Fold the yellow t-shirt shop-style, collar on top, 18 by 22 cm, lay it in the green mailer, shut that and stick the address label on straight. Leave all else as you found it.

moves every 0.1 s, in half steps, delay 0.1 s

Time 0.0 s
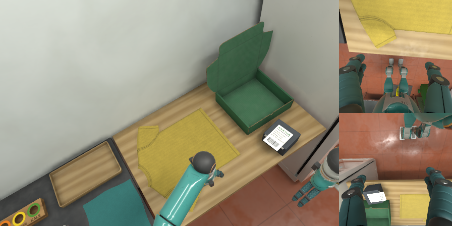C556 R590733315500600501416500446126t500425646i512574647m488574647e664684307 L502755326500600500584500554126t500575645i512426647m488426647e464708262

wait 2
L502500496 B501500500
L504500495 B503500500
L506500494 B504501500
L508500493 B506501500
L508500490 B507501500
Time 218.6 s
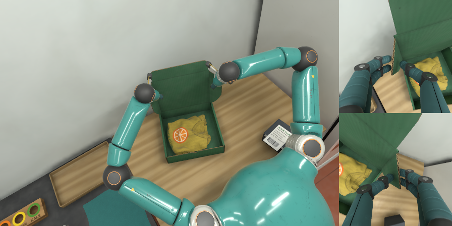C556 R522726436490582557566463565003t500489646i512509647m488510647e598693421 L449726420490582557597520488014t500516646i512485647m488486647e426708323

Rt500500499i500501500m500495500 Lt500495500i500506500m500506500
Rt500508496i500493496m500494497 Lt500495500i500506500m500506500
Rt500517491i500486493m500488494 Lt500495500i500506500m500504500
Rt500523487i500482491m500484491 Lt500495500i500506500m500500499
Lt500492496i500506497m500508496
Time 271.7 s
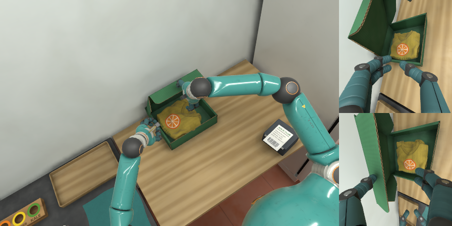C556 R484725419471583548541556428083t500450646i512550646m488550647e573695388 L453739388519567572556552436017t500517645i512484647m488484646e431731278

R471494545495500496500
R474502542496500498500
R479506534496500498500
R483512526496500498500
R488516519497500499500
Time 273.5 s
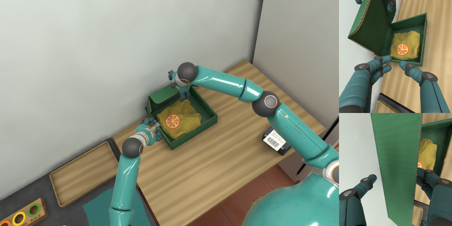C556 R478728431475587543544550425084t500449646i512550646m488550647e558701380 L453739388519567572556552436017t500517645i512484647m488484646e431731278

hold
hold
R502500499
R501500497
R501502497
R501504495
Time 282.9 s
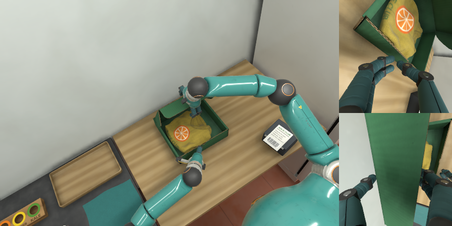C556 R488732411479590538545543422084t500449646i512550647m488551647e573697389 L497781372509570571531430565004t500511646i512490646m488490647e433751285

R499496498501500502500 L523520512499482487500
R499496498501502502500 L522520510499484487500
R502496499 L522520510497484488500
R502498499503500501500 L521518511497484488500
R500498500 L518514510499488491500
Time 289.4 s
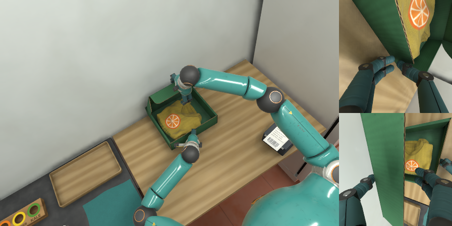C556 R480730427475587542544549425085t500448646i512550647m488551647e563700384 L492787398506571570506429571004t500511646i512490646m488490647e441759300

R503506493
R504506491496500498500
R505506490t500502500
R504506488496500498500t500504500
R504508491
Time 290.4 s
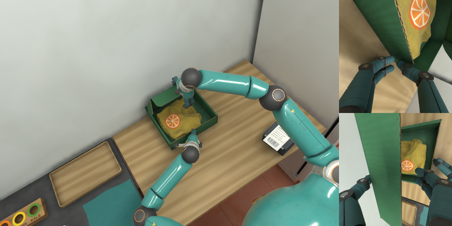C556 R482731423477589539545545423091t500442644i512550647m488551647e565700386 L492787397506571570506429571004t500511645i512490646m488490647e441759299

Rt500514501 Lt500503501
Rt500514501
hold
R499506498
hold
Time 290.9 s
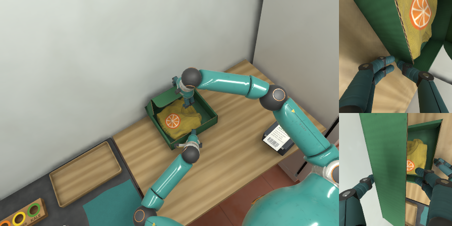C556 R482730424476589540544546423084t500449645i512550647m488551647e565700386 L492787397506571570506429571004t500511646i512490646m488490647e441759299

Rt500508501 Lt500503500i500499500m500499500
R498506501t500501500i500491500m500491500 L500500500t500513500i500491500m500491500
R498504504t500499500i500488500m500488500 L501500497t500524499i500482500m500482500
R495502508i500488500m500488500 L503498493t500534499i500476500m500476500
R491496512t500506500i500502500m500502500 L504496491t500534498i500481500m500481500
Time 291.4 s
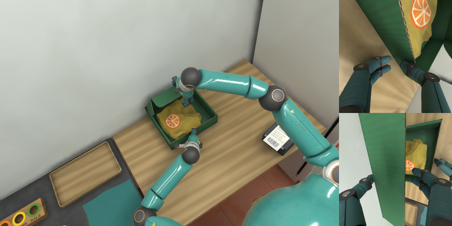C556 R481731424477589539545546423077t500446645i512540647m488540647e564700385 L492787396506571570506430571034t500526643i512475647m488474647e440760299

R488494519t500512500i500501500m500501500 L503492489t500531499
R488492523t500518500i500497500m500497500 L500488488t500524499i500495500
R489492525t500518499i500492499m500492499 L497484488t500518500
R494492525t500519497i500486498m500486498 L496486486t500498502
R498494520t500517497i500485498m500485498 L495486484t500486503
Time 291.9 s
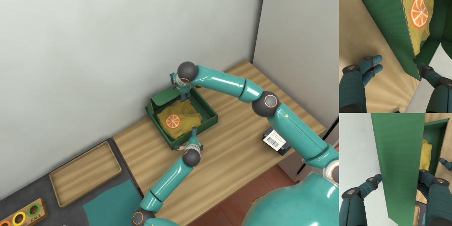C556 R479729430477589539545545423049t500468644i512534646m488534646e557702379 L492784392506571570506429570074t500555643i512463647m488464647e439758297

R501494518t500494502i500503501m500503501 L492484484t500484502
R505496516t500487502 L487482487500502500500
R508498514501498502500t500486502i500509501 L484480489
R514500512t500495500 L476476487502504499500
R523500514501496502500t500499500 L465472484504508500500
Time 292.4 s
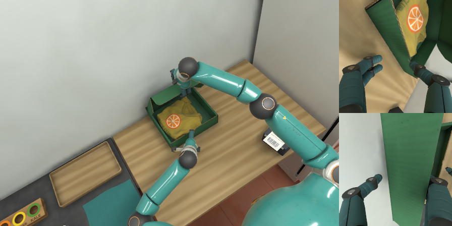C556 R481728434476589539545546424059t500461646i512537647m488536647e558702380 L488779389507570571507429570059t500539645i512463647m488464647e436755292

R528500516502494503500t500501500 L454468481504508500500
R533500520502494503500t500501500 L444464480504508500500
R538500524501494502500 L439460481504508500500
R541502524501494502500 L436458483503508501500
R541502524501494502500 L437458485503510501500e488462449
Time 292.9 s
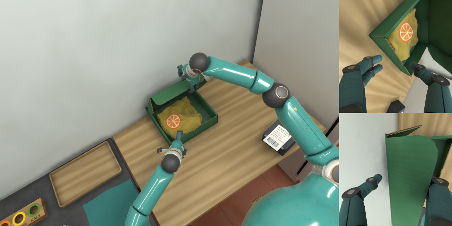C556 R490728440472588539549548427058t500461646i512537647m488537647e572701391 L473769384513567573513426566059t500539645i512463647m488464647e431747277

R538500524501494502500 L442460489504510500500
R535500523502490503500 L445458494504508500500
R537502522504484507500 L450460498504508500500
R539504526506480510500 L450460502504508500500
R540502527506476510500 L450462507503508501500
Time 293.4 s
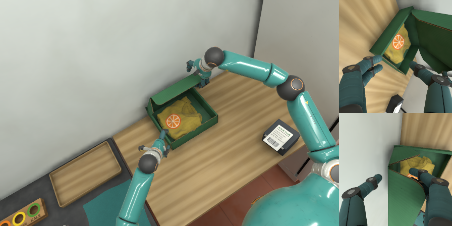C556 R500729446463585538554553435058t500461646i512537647m488537647e587703398 L459758382519565574518424562059t500539645i512463647m488464647e429741269

R540502527506474510500 L450460510504508500500
R537504527509476511500 L452462513504508500500
R534506526509476511500 L452462517504508500500
R531506524506474510500 L456464524503508501500
R521504520506474510500 L462468526503508501500
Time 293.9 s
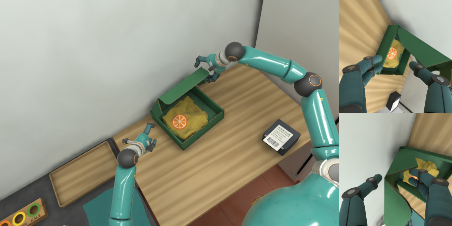C556 R509730453447578533562563453058t500461646i512537647m488537647e604709404 L446747387526562574522421558059t500539645i512463647m488464647e430740273

R514504515507476512500 L468468529504508500500
R505506509506476510500 L471470534504506500500
R501506506506476510500 L476472541503504501500
R497506507506478510500 L477472547502504499500
R498506508508478509500 L477472551502504499500
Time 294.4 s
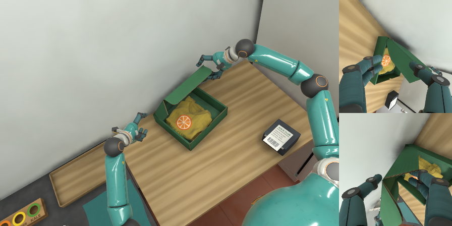C556 R510731455433570525564571472058t500461646i512537647m488537647e610715406 L438739397531559574525420554059t500539645i512463647m488464647e433738287

R495506508508478509500 L479474550
R495506508506478510500 L482476548501502502500
R497506507506478510500 L488480542503504501500
R499504505506478510500 L492486537503504501500
R498502504505480509500 L498492527503502501500
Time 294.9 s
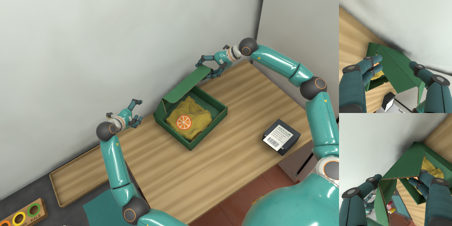C556 R509732457423562514562578490058t500461646i512537647m488537647e611721407 L435733409534558574527419552059t500539645i512463647m488464647e439732303

R497502502504484507500 L505496516
R497502499502490503500t500501500 L508498509
R497500499503496501500 L510498508500500500500
R496500498501498502500 L512498509
R493500497501496502500i500499500 L512500509
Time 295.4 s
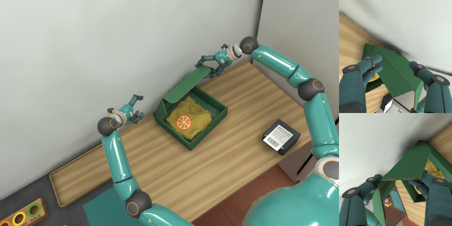C556 R509733457420560509560580497058t500462646i512537647m488537647e610723407 L437732412534558574528419551059t500539645i512463647m488464647e441731306

R493500497 L513500506
R493500497501498502500 L513500506
R495500496501498502500 L513500506
R495500496 L512500509
R496500498500498500500 L509500506
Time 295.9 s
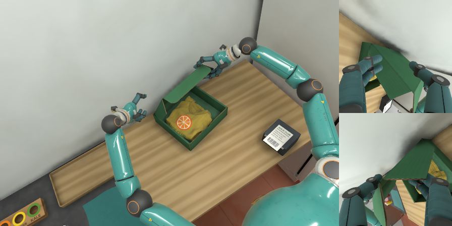C556 R507733456419559507559581499057t500462646i512537647m488537647e609723407 L440732414534558574528419551059t500539645i512463647m488464647e442731307

R497500499 L507500503
hold
R499500498
hold
hold
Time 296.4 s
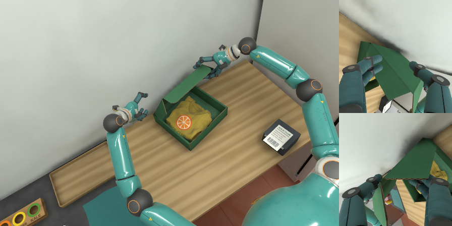C556 R506733455419559507559581499057t500462646i512537647m488537647e608723407 L441732414534558574528419551059t500539645i512463647m488464647e442731307

hold
R502498499
R502492496 L502500499
R504486495 L503500498500498500500
R506480491 L505498497
R508476490 L505498497501496502500
R509476492 L508498498
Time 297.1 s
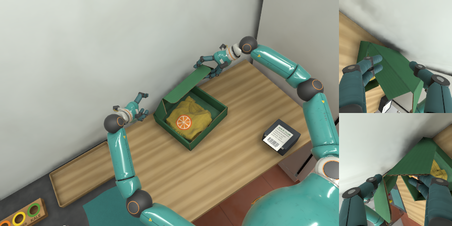C556 R507729454419559507559581499057t500462646i512537647m488537647e609722407 L442732414533558575527419551059t500539645i512463647m488464647e441732305

R509476492 L507498496500496500500
R509478492 L507498496502496499500
R511478495 L508498498502496499500
R513478499 L508498498500496500500
R514480501 L507498496
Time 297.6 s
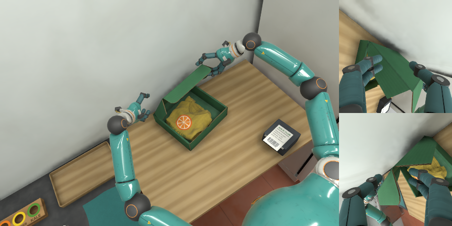C556 R510723452419559507559581499057t500462646i512537647m488537647e611719406 L444732413530557576525418551059t500539645i512463647m488464647e439733303

R516484504e510488497 L509498495501496502500
R517488508e508488498 L507498496
R518492510 L508498498500496500500
R520498518 L508498498500496500500
R527500528 L507502496500496500500
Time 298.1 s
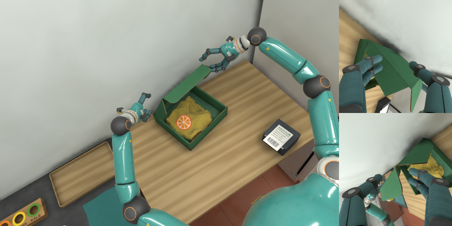C556 R515720454419559507559581499057t500462646i512537647m488537647e613717406 L446731412527557578524418552059t500539645i512463647m488464647e438732300

R526496531 L507496496502496499500
R521496531503498501500 L507498496500496500500
R513498529504496500500 L510498497501496502500
R503502528505494501500 L508498498
R494504529508492502500 L507498496500496500500
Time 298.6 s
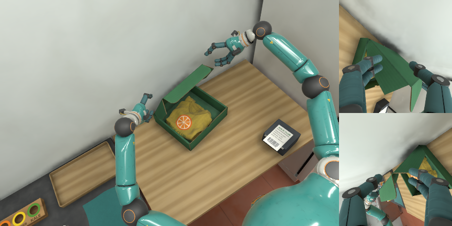C556 R520719462419558506559581502057t500462646i512537647m488537647e609717406 L448730411523557579523418552059t500539645i512463647m488464647e437732298

R488506531510492501500 L507498496
R486510532513490502500 L507498496500496500500
R487512529511490503500 L507498496502496499500
R487514522507494500500 L508498498502496499500
R488516514504498500500 L508498498501496502500
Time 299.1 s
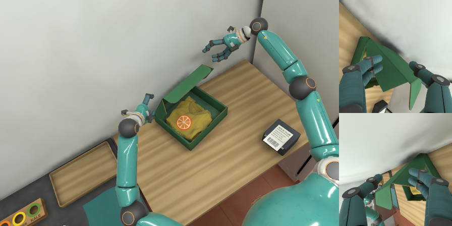C556 R518722470417556503556581514057t500462646i512537647m488537647e595715404 L450730410521556580520417553059t500539645i512463647m488464647e436732297

R486522511 L509498495501496502500
R485524507 L509498495500496500500
R484524500 L505498497
R485522498 L506498499500498500500
R490518499
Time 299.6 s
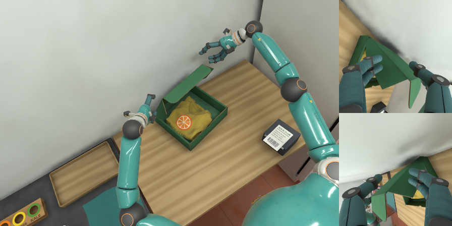C556 R514728471418557504557581516057t500462646i512537647m488537647e592718404 L452729409518556581519417553059t500539645i512463647m488464647e436732295

R495510499 L502500499500498500500
hold
R499502498
hold
hold
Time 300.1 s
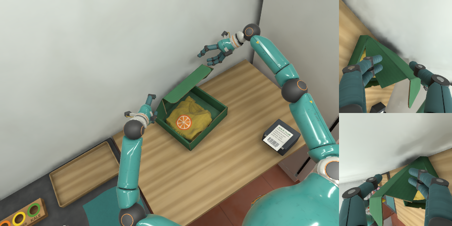C556 R512730471418557504557581516057t500462646i512537647m488537647e593719405 L452729409517556581518417553059t500539645i512463647m488464647e436732295

hold
L503500501
R499500498 L505500501
R498500497498500501500 L508502502
R499502494 L510502501502500499500
R498502492499500503500 L511502503
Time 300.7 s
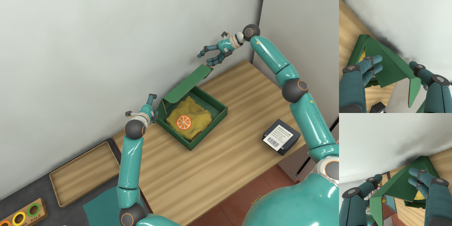C556 R512730470417556504556581515057t500462646i512537647m488537647e594720405 L454730409517556581518417553059t500539645i512463647m488464647e436732295

R498502492 L509502504502500499500
R498502492 L511504503502500499500
R498502492498500501500 L510504501
R498502492 L508502502
R499502494499500503500 L508502502502500499500
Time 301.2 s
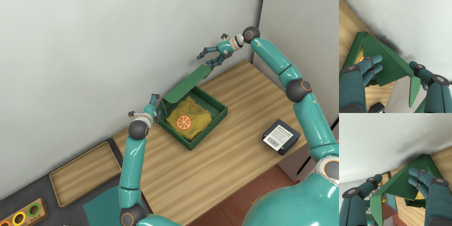C556 R511730468417555503555582515057t500462646i512537647m488537647e598722406 L456730410517555582518416552059t500539645i512463647m488464647e436733296

R499502494 L508502502
R500504493 L505502501
R500502493 L505500501
R501502495 L504502500
R499502494 L504502500
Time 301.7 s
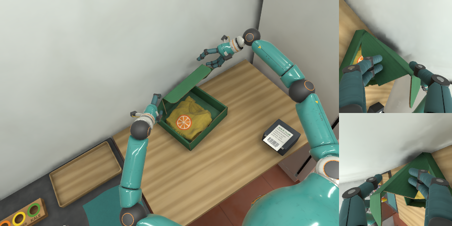C556 R511731466416554503554583515057t500462646i512537647m488537647e601723407 L458731410517554582517416551059t500539645i512463647m488463647e436733296

R500502496 L503502501
R500502493 L505500501
R500502493 L507500503
R499502494 L507502503
R499502494 L505502501
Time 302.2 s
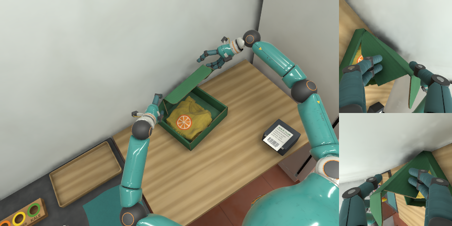C556 R511731465416554504554583515057t500462646i512537647m488537647e604724407 L459731411517554582517416551059t500539645i512463647m488463647e436733296

R499502494 L505502501
R499502494 L505500504
R499502494 L505500504
R498502492 L504500502
R499502494 L505502501
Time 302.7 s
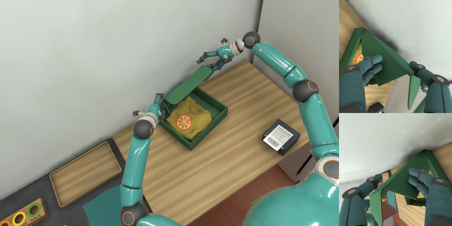C556 R511732463416554504554583515058t500462646i512537647m488537647e605725407 L460731411517554582517416552059t500539645i512463647m488462647e437733297

R497502495m500500499 L507502503
R496502493
R496502493 L504500502
R496502493m500499500 L504500502
R495502491 L505500504m500502500
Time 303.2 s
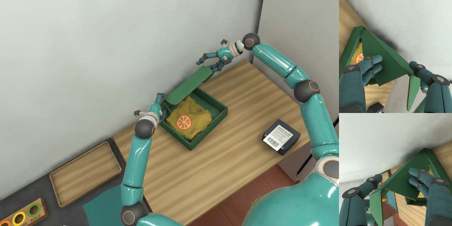C556 R510732462416554504554583515058t500462646i512537647m488538646e607725408 L462732412517554582517416552059t500539645i512463647m488462647e437733298

R495502491 L505500504
R494502494 L505500504
R494502494m500499501 L504500502
R493502492 L504502502
R493502492 L504502502
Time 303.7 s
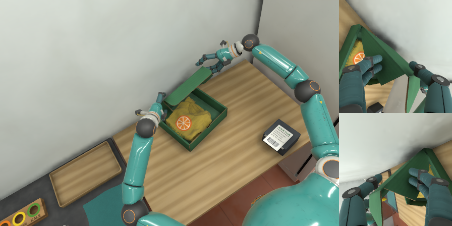C556 R509732460416555504554583515058t500462646i512537647m488537646e607725408 L463732412517554582517416552059t500539645i512463647m488462647e437733298

R494502494 L505502504m500503500
R494502494
hold
R495502496497500499500 L501500502m500503499
hold
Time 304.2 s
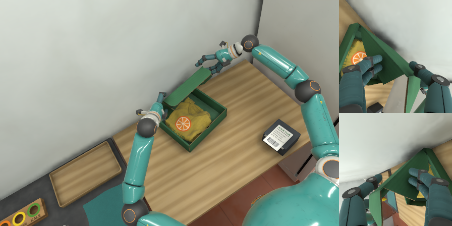C556 R509732459417555504555582515057t500462646i512537647m488537647e607725408 L463732413517554582517416552059t500539645i512463647m488463647e437733299

hold
Lm500503500
hold
L501500502
R495502496
R494502494
R494502494 L502500503
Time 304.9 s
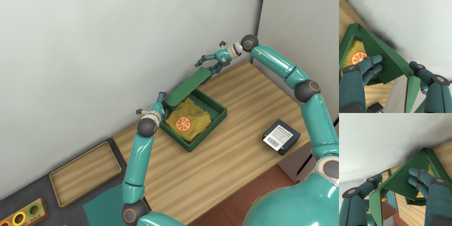C556 R508732459417555504555582514057t500462646i512537647m488537647e607725408 L463732413517554582517416552059t500539645i512463647m488463646e437733299

R491502494
R491502494 L502500503m500503501
R490502492 L504500502
R491502494
R494500494 L503502505
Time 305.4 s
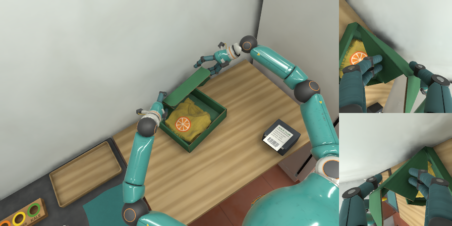C556 R507733458417555503555582514058t500462646i512537647m488537647e606725408 L463732413517554582517416552059t500539645i512463647m488463647e438733299

R495500496 L503502505
R495500496
R494500494 L502500503
R495502496
R496502498 L504500502m500502499
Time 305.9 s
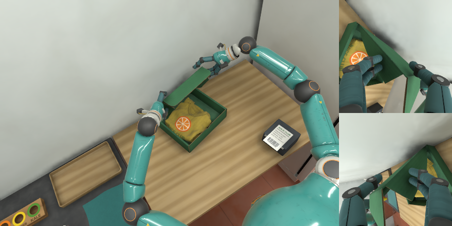C556 R506733457417555503555582514058t500462646i512537647m488538647e606725408 L464732414517554582517416552059t500539645i512463647m488463647e438733300

R496500498 L504500502
Rm500498499
Lm500503500
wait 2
R499500498m500497500
R501502497501500502500 L503502501
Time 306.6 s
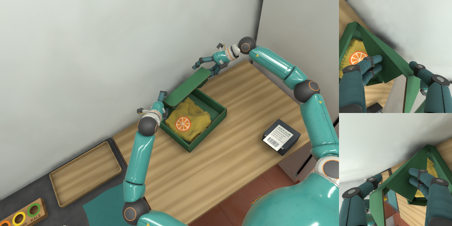C556 R505733457417555503555582514058t500462646i512537647m488538646e606725408 L464732414517554582517416552059t500539645i512463647m488463646e438733300

R502502496 L503504498503500501500
R505504497499498503500m500496500 L504506495
R506506494500498504500 L506506494504500502500
R508506493500498504500 L508508493m500503500
R508504493500498504500 L508508493503502501500
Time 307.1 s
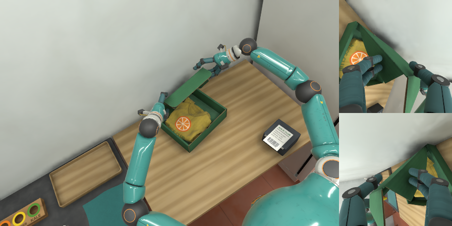C556 R506734455415553503553583516058t500462646i512537647m488537646e610727408 L465733413517553583519415550059t500539645i512463647m488463646e437734298

R506504494502496503500 L508508493504502502500
R506506494502496503500 L505508492504502502500
R506506494m500497501 L505508492504502502500m500502500
R508508493500498504500 L505506492
R508508493500496504500 L506506494504500502500m500501500
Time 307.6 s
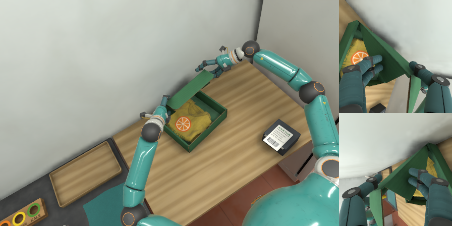C556 R508735454414551502550584518057t500462646i512537647m488536647e614729408 L466735410517551584521414547058t500539645i512463647m488464646e436736295

R506508494500496504500m500499500 L506508494505502501500m500501500
R506508494500496504500 L506510494505502501500m500501500
R506508494502494503500 L506508494504502502500
R506508494502494503500 L508508493504504502500m500500501
R506508494500496504500m500500499 L506508494504504502500
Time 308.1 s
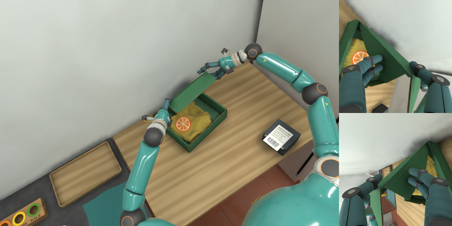C556 R510737452412548498546586522057t500462646i512537647m488536647e616732408 L468737409517548586524413544058t500539645i512463647m488464646e435738292

R504508495500496504500 L506508494504504502500
R506508494500494504500 L506508494504502502500
R505508492503494505500 L506508494504502502500
R505508492503494505500 L506508494507504503500
R506510494502494503500 L506508494m500500499
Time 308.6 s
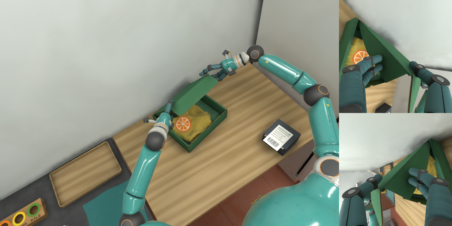C556 R512739450410544495542587526057t500462646i512537647m488537646e619735408 L470739407519545587527412540059t500539645i512463647m488463647e434740290

R504508495500494504500m500500501 L506510494504502502500m500501499
R504508495500494504500 L507508496505504504500
R504510495502494503500 L507508496505504504500
R506510494502496503500 L506508494504504502500
R506510494500496504500 L506510494504504502500
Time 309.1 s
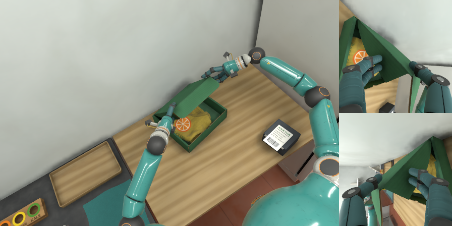C556 R513741449410542491537588530058t500462646i512537647m488537647e621738408 L471741405520542588531412535059t500539645i512463647m488462646e433742287

R504508495502494503500 L504510495504502502500
R504510495502494503500 L504510495504502502500
R504510495502494503500 L504510495504502502500
R504510495502494503500e507502500 L506510494504504502500
R504510495502494503500e507504500 L506508494505504504500e497504490
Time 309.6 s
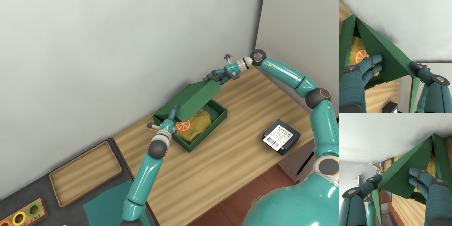C556 R515744447409539487533588533058t500462646i512537647m488537647e622740407 L472743403521540589534411531059t500539645i512463647m488463646e432744285

R504508495502496503500 L507510496505504504500m500502500
R503506493503494505500m500499499 L505506497
R504510495502494503500m500498499 L504512495504502502500t500499501
R504510495502494503500 L504510495505502504500m500502501
R504508495502494503500m500498500 L504510495505504504500
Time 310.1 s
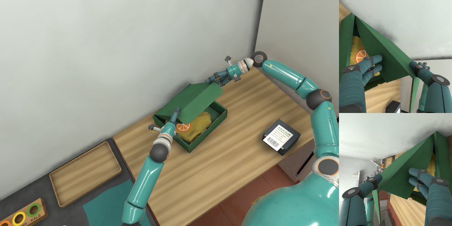C556 R516746446409537483529588537058t500462646i512537647m488538646e623743407 L474746402523537590538411527059t500539646i512463647m488463646e432745283

R504510495502494503500 L504510495505504504500t500498500
R504510495502494503500m500497500 L505512497504504502500m500502500
R504510495502496503500m500497500 L505512497504502502500
R502508496502496503500 L505510497504502502500
R502506496501496502500m500497500 L503508498502502503500t500498499
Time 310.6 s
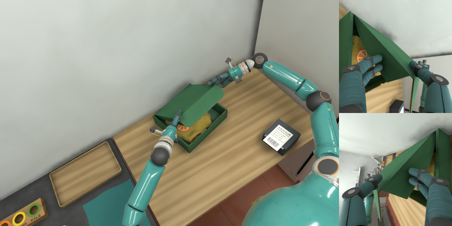C556 R517749445408535479524588541058t500462646i512537647m488538646e624745407 L475748400524534591541412522059t500539646i512463647m488463647e431747281

R501504497 L502504499501502502500
hold
Rm500496500 L500502500
Lt500498500
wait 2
R500502500501498502500
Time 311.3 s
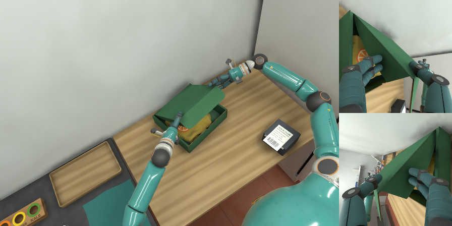C556 R518749444409534478523588541058t500462646i512537647m488537646e624746407 L475749400525534591542412521058t500538645i512463647m488463647e431748280

L502502499
R501504497 L503504498503502501500m500501499
R502504496501498502500 L502506496504502502500
R504506495502496503500 L504508495504504502500
R504508495502496503500 L503510493502504503500
